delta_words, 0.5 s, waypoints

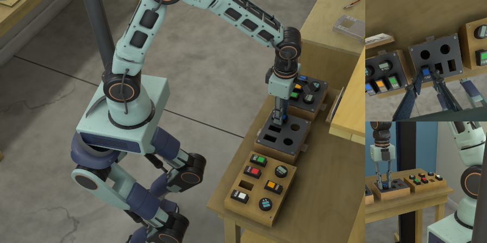R 199 1096 914, 0 100 0, -48 0 -88, 27. Camera 1165, -7 77 64, 100 9 0

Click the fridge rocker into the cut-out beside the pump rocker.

R left 2 up 29 near 4 tipaway 0
